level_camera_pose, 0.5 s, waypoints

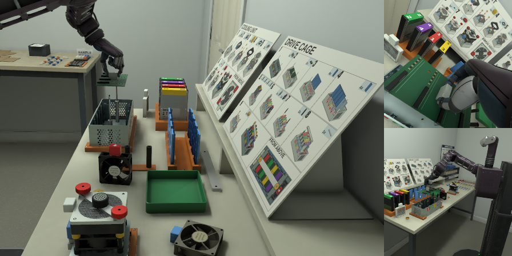R -248 247 1074, 0 100 0, 99 0 11, 13, tips 12 21 104, 12 55 105, 5 38 53, -9 36 47, -19 36 43. Base. Camera 458, 2 37 93, 100 -6 0
R438562519500600500599500511013t500500500i500500500m500500500r500500500l500500500 B500500500

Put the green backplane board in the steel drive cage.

R439594516499600501600500510000t502521493i503480492m500500501
